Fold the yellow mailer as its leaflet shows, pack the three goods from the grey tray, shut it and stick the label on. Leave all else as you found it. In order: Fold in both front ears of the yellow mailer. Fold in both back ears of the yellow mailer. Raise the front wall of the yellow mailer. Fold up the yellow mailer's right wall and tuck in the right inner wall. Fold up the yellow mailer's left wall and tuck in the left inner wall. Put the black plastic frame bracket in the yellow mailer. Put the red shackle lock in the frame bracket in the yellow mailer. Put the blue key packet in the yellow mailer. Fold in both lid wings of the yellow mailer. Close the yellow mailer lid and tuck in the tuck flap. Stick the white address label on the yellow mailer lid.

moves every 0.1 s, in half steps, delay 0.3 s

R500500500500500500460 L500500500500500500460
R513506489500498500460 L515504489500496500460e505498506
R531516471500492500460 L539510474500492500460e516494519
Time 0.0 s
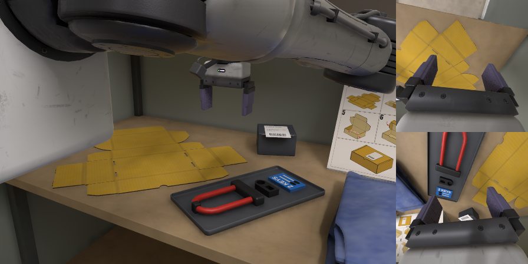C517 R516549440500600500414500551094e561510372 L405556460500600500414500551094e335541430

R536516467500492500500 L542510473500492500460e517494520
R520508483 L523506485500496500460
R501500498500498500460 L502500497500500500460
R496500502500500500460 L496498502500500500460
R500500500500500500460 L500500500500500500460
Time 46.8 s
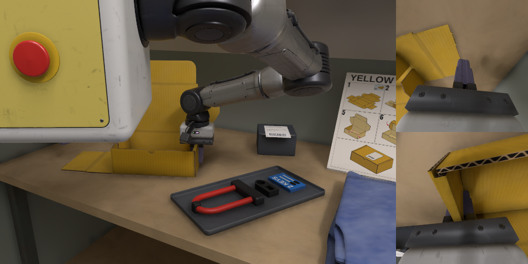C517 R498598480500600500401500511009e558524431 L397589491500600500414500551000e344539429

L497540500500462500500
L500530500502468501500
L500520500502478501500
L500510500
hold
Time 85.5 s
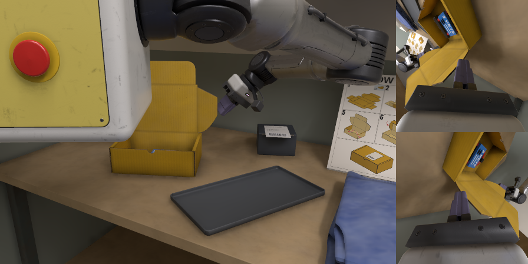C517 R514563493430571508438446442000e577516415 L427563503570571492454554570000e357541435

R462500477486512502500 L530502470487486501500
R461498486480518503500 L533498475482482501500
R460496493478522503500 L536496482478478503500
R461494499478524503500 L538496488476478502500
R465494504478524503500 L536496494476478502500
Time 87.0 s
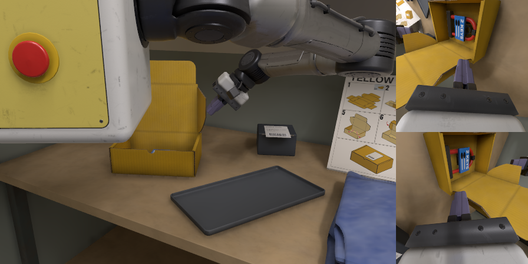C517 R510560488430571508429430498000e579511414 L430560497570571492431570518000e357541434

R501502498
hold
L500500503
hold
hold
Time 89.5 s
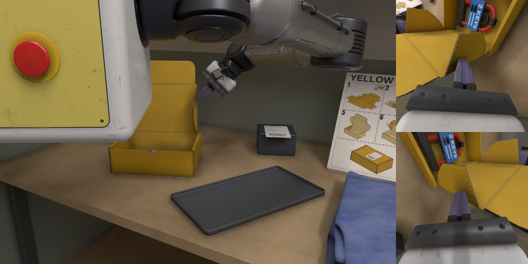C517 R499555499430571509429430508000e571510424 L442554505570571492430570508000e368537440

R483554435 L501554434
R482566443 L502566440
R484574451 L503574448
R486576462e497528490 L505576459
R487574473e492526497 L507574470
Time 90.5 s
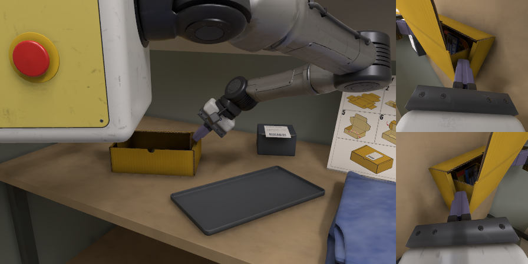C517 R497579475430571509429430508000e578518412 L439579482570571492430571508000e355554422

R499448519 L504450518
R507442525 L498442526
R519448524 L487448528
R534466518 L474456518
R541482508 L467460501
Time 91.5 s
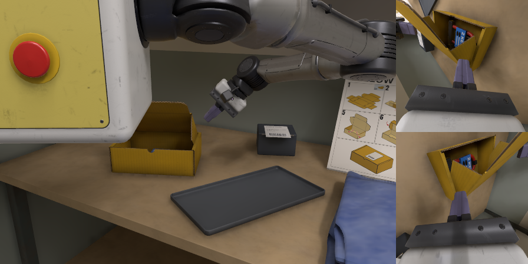C517 R506565481430571508430430509000e581513411 L432560485569572492429569511000e351547427

R516514536e482506524 L503456475526518522540
R510516537 L511458475525518521540
R507518538 L518458476525518521540
R507518538 L524460478526520522540
R504518538 L528464478526520522540
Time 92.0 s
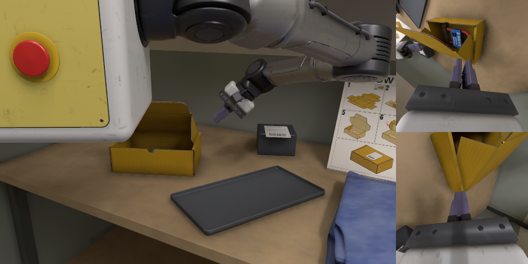C517 R512568489430571508430429508000e578514414 L430549479553585502421549536011e346539430

R504518538 L531466478526518522540
R500520537 L534468478527518520540
R498522536 L538474478526518519540
R496522536 L541478481525518521534
R496518529 L533484485520514517500
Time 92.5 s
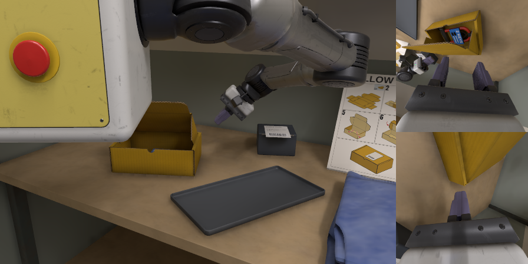C517 R513574500430571508430429508000e570518422 L438538473536592517422519560061e352530439

hold
L502500497503502502500
hold
hold
hold
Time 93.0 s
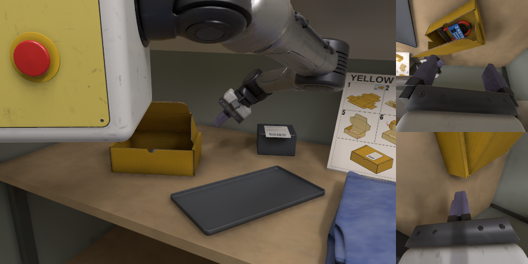C517 R512577506430571508430429508000e564521426 L444535470527593526427502569094e358525443

hold
R500500497
hold
hold
hold
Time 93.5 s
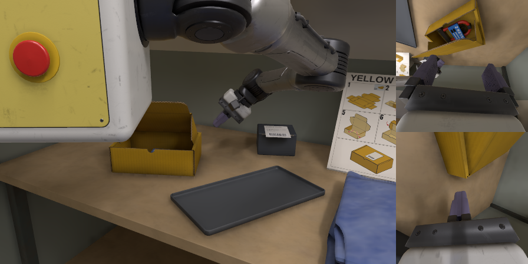C517 R512577506430571508430430508000e565521426 L444535470527592527428501569094e358525443

R495510514 L519496494511508508500
R488522526 L539492487521514515500
R480526527 L552492483526518522500
R478526523 L551496485526518522500
R473526517 L549498487526518522500
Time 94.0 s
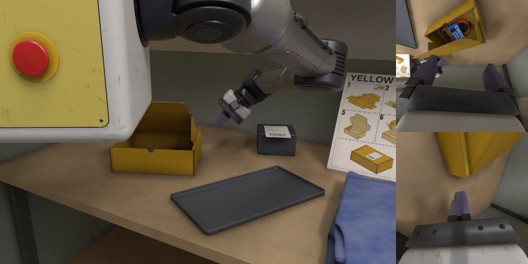C517 R512578507430571508430429509000e564521427 L447534469525592530430495571094e359525444

R467526511 L551500488527518520500e555466520
R466524505 L551502491527518520500e553446522
R466524502 L550506492526518522500e552442521
R467524501 L550510497526518522500
R465524497e482508507 L549516501525518521500
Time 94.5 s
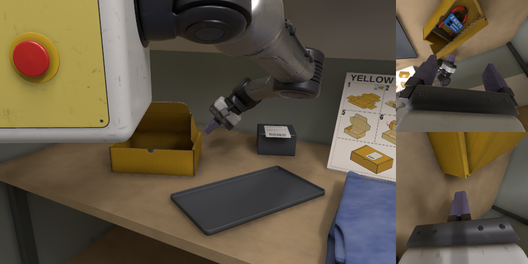C517 R504586512430571508430429508000e553527433 L462534465513585551448462576094e377514451

R474516491e494502505 L541518505518514513500
R483510490 L530516507511508508500
R491504491 L515510503
hold
hold
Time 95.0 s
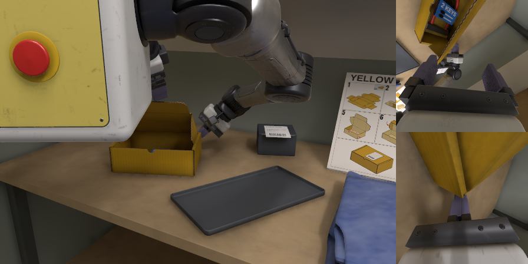C517 R497591511430571508429430509000e550528434 L472537466508576564464442573094e388508453

R499500502
R500500500 L500500503
R499500492 L503500510497500500500
R497500483500498500500 L504502518
R498500486 L503512520497500500500
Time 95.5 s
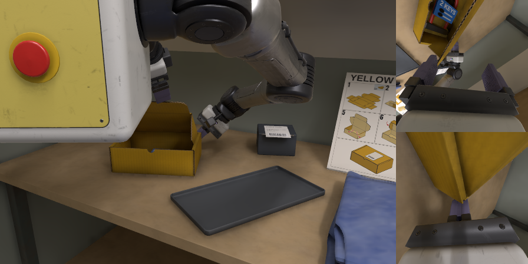C517 R496591510430571508430430509000e551529434 L473538466507576565466441573094e390508453

R499500494 L502522514
L500526503503500500500
L499524492508500499500
L498532489511498498500
L497538488514498498500
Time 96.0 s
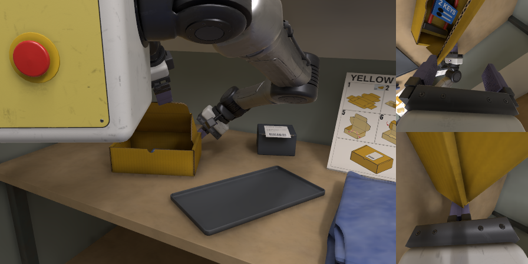C517 R496591508430571508429430508000e553528432 L474541469508577564466442574094e390510453

L497544490517498497500
L498550496517498497500
L501556508506498499500
L502560521494498501500e500522493
L505560534486496502500
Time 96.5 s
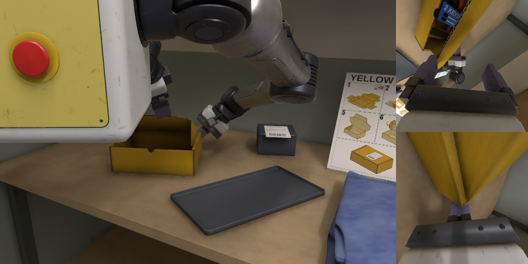C517 R496590509430571508430430508000e552528433 L473550464509571570466436569094e390515452

L504556535480496503500
L503552530476498502500
L502544524476498502500
L503538527473498503500
L502532531472500504500
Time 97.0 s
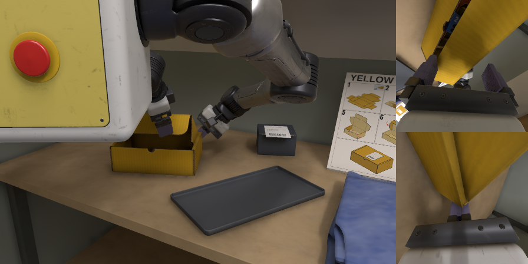C517 R496590508430571508430430508000e552528432 L474564470507581558467447578094e389521450

L501518523480500503500
L499508509
hold
hold
L499514512489500502500
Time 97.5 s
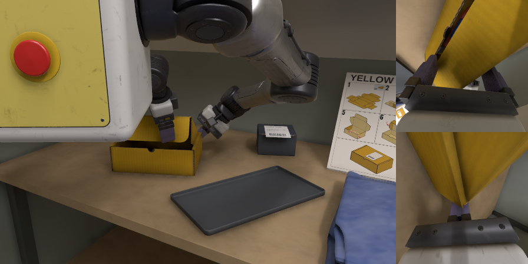C517 R496590508430571508430430508000e552528432 L475570475505591541468462587094e391523449

L499526519478500503500
L500536517478500503500
R500502497 L498536506482500504500
R519492501 L496518492494500501500
R541480505501500498500 L496496482504498498500e490496503
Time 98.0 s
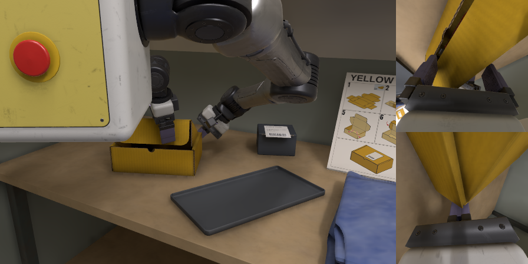C517 R496591508430571508429430508000e552528432 L475574477504595532468471590094e392523449

R550472502508496493500 L495492466507498498500
R545474496514492488500 L495498459501498498500
R541478491520488480500 L494520464490500500500
R542482486523486475500 L498540476480500503500
R543482485524486473500 L499548487483500503500
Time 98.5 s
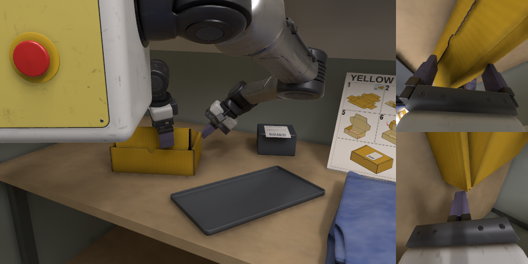C517 R505586509433574509426433502000e558525430 L474575472504595531469472591094e391525448

R543484485524486473500 L501540496490500500500
R542484483526484474500 L501524498
R541488481526484474500e539466474 L500508500
R543490479524486473500e537466473 L498492499
R542490476524486473526 L497480498
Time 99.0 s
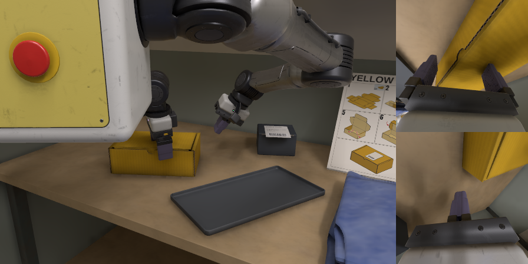C517 R516581505449584520414453479000e569517424 L473584469503598521469481593094e392530446

R540494475524484473500 L494470501497496500500
R539496474526484474500 L493466500496492499500
R539498474526486474500 L492464504495488496500
R538496471524486473500 L488464506495486496460
R536498472524486473500 L486468509495486496460
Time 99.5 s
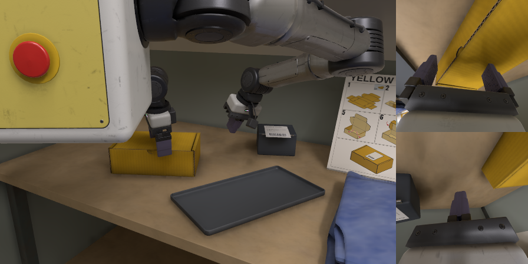C517 R526579500465588533411479460000e577511417 L473580469502598520467482593094e391528447

R537496473524486473500 L482472514494486498460
R537498473524484473500 L480478520492486497460e484486505
R538498471524484473500 L478482523494484495460
R537496473526486474500 L477488525495484496460
R536496472526486474500 L477492525495486496460
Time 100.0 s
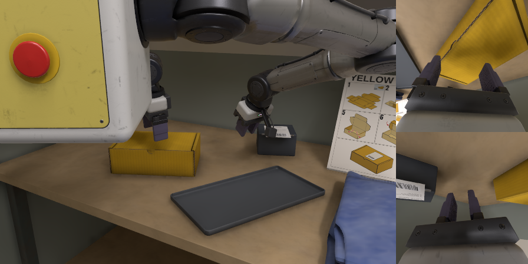C517 R535578493480585549415511448026e584508407 L469572471503599515456488589077e388526448

R536496472526486474500 L478496526494486495460
R537496473524486473500 L476498529494486495460
R537494473524484473500 L474500528494484498464
R537494473526484474500 L476500527494486498500
R536494472527486473500 L477500528494486495500
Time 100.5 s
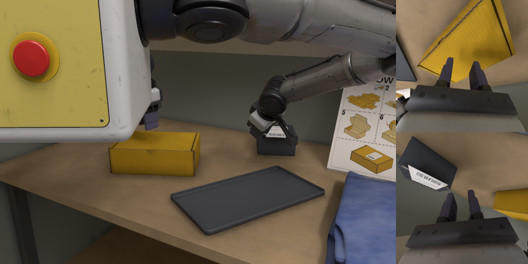C517 R545577485491574566429542443026e590507395 L463569478506599511443494582032e383524449

R536494472527486473500 L476498529494484495500
R534494473524484473500 L476498529495484496500
R538496476524484473500 L477500528495486496500
R537504483527484473500 L477500528495486496500
R536512494527486473500 L476500527495486496500
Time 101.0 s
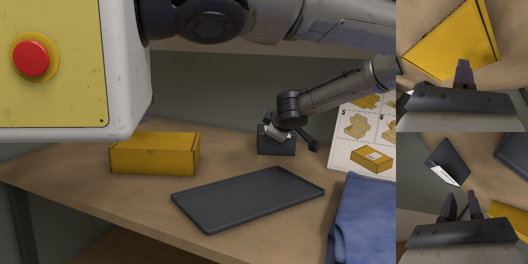C517 R555576478497558581450570448026e594506383 L456569485508600506433501574000e379524448

R525520513526486474500 L474500528492484497500
R512524528526484474500 L477500528492484497500
R503524537526484472500 L479498529495486496500
R497522538526486472500 L477498528495486496500
R495518534526486474500e483536530 L481500523495486496500
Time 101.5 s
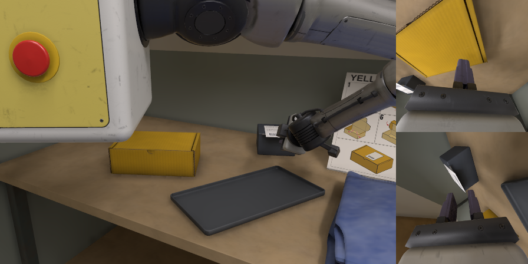C517 R563579477496538592475589462026e595507379 L450569492510599501423507564000e376524448

R497512525525486476500 L484500518495486496500
R499506514515490483500 L492500511497490498500
hold
hold
hold
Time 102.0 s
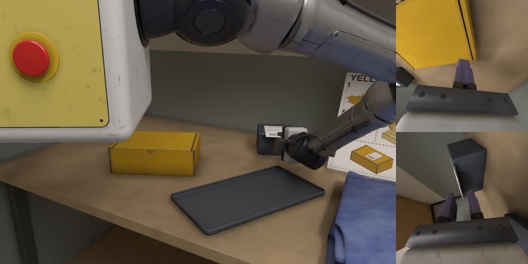C517 R563583486490518598501598482026e590518386 L445568499514599498416513553000e375524448

R499498529500504500500
R498498553502508501500
R495498558502506501500
R497500542
R500500520
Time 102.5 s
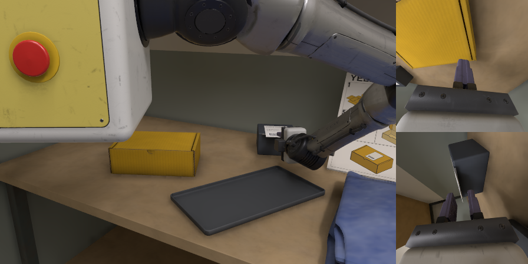C517 R563583489491518598502598482026e590519387 L445569498514599498416513553000e375524448

hold
R500500500
R500500500500500500474
hold
hold
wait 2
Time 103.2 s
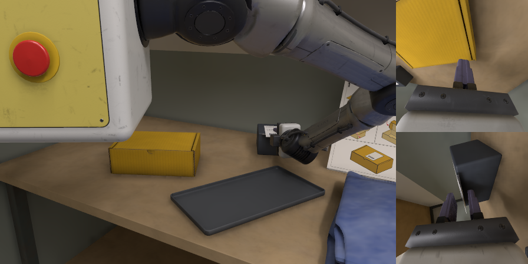C517 R562583496493517598501599483026e587523392 L445568499514599499416513553000e375524448

hold
R498498499
R498488496
R494466491
R485434479
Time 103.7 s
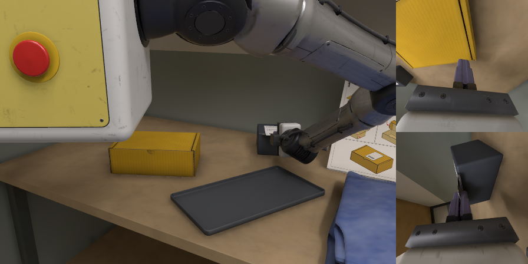C517 R562583496493517598501599483000e587522392 L445568499514599499416513553000e375524448

R468416466
R441428455
R419454448
R403478446500498500500e501496498
R399492446e496508509 L498500499
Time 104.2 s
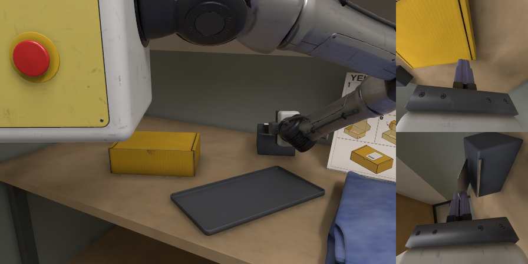C517 R559571492493517598501598483000e591515387 L445568499514599499416513553000e375524448

R397498447
R397500447500498500500
R393502454500496500500
R391502463
R388504477e461558550
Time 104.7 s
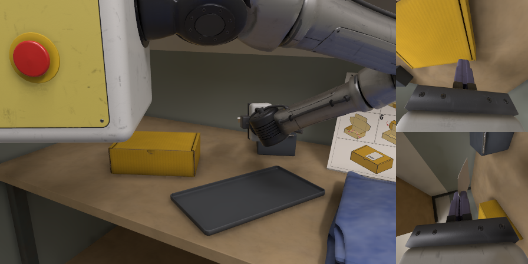C517 R535564478493517598502598483000e591514386 L445568498514599499416513553000e375524448

R385504491502498501500e448564561
R385504505502496501500e438566564
R385506512e430568565
R387506516500498500500e420564565
R390506519e415558562
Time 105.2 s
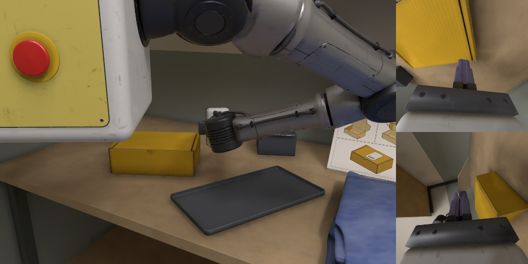C517 R506565469491517598502599483000e582528397 L445568498514599498416513553000e375524448

R404504516500498500500e423546551
R426504513e440532538
R461504506500498500500
hold
R500500500
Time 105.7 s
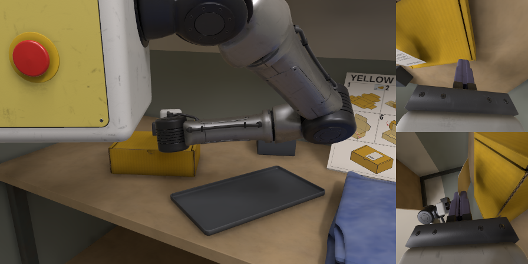C517 R478566473489517598502599483000e562544412 L445568498514599499416513553000e375524448

hold
R500504500 L506500499
R503526500 L532504494500502503500
R503548500 L563506484501504508500e559490508
R504552498 L585508478502504511500
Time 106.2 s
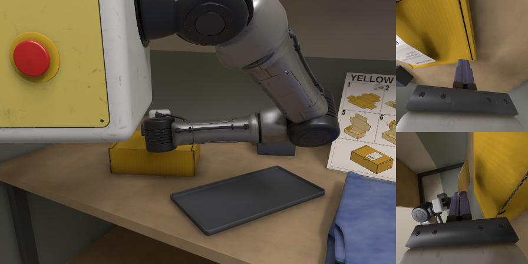C517 R472567473488517598502599483000e558546415 L445568498514599499416513553000e375524448

R501544498 L590510479503504510500
R500528500 L586522481501504508500
R498516499 L577532482501504508500
R500508500 L559542486503504510500
L538546493503504510500
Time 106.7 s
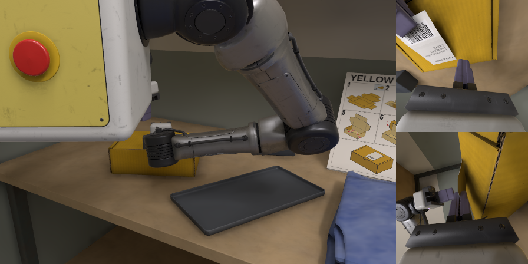C517 R473576473488517598502599483000e556549412 L461570495508600499417507555000e390523449

R500500500 L514546498501504506500
R500498500498500499514 L503538500
R500498500 L497524500
R498494499500500500500
R499494494
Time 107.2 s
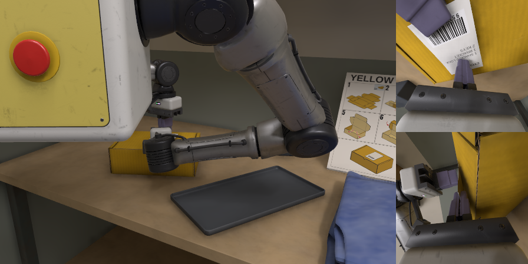C517 R473579473488517598502599483000e556550412 L474581492500600500419500558000e408525446

R501494488
R505494476
R506492462 L500508497
R505492442e516502482 L499498492
R512492429e521500475 L497488483
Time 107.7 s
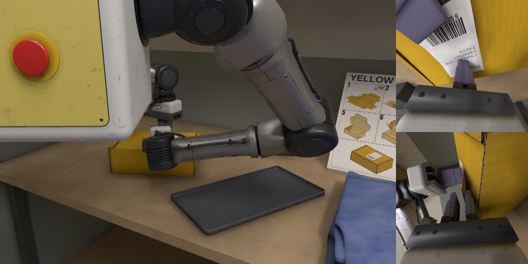C517 R473578473488517598502598483015e556550411 L474582492500600500419500558000e408526445

R541494441e542486463 L496488462
R571498460e563468454 L494496451e462510504
R599498480e577446452 L497512460e474512501
R609496490e581432450 L499520482
R608492497e574428450 L501516496
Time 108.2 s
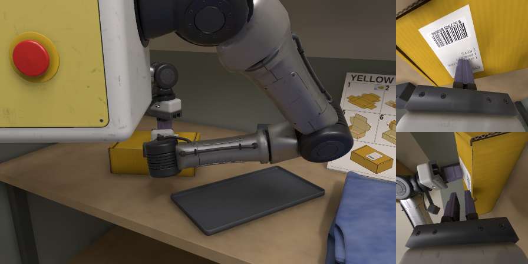C517 R477576459488518598502598483015e562549405 L474581489500600500419500558000e404526446

R594490500e560434455 L501506498
R557492500 L499498494
R520496500 L498488486
R500500500 L494488464
L492496450
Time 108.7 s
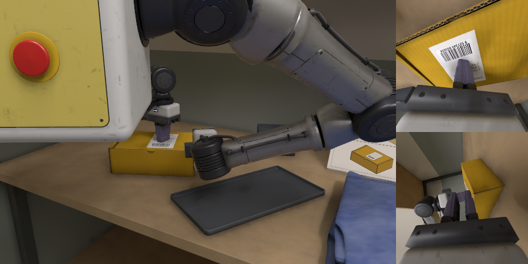C517 R503574456488517598502598483015e581533393 L473583483500600500419500558000e401528446

L495512456
R501500498 L498520479
L499516494
hold
hold
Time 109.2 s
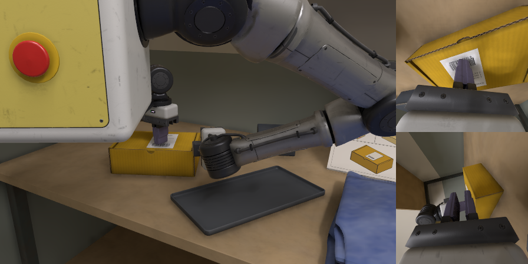C517 R506574456488517598502598483015e583531392 L472582475500600500419500558000e396531445

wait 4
R500500497
hold
hold
hold
R500500500500500500540 L497484500498498499540
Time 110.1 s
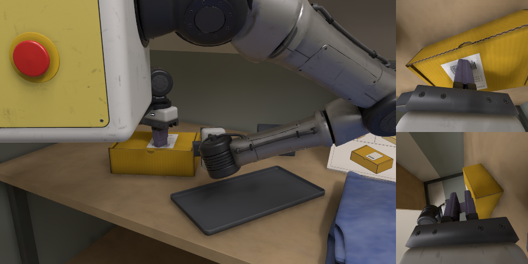C517 R506574456488517598502598483015e583531392 L472583474500600500419500558000e396531445

R500500500500500500540 L492458501498496496540
R500500500500500500540 L477436508499496494540
R499500502500500500540 L462434512499496494540
R500500500500500500540 L447442515498496493540
R500500500500500500540 L437454518498496493540e431478509
R500502500500500500540 L427466521499496494540
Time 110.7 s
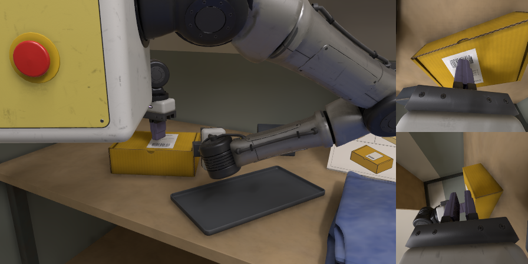C517 R506574456488517598502598483015e583531392 L470576474503600500418502557000e392529446

R500500500500500500540 L423472523499496494540
R500500500500500500540 L421476524498496493540
R500500500500500500534 L425480522498496493540
L434484519499496494540
L449486515499496494500
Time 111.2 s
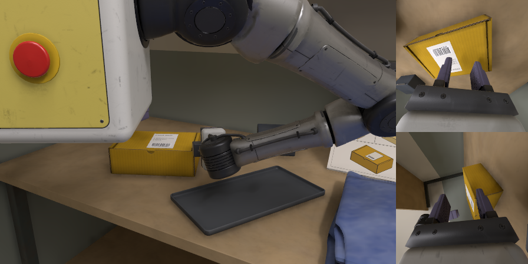C517 R506574456488517598502598483060e583531392 L453564479509600499416508554045e374525448

L471492509
hold
hold
hold
hold
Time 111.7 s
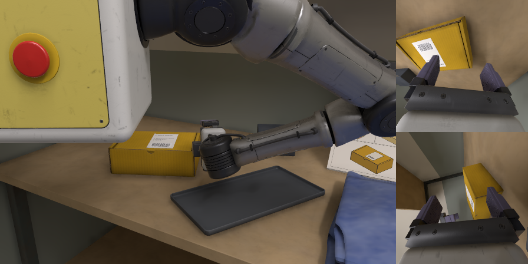C517 R505574456488517598502598483094e583531392 L438560483514599499415513551094e361524445

hold
hold
hold
hold
hold
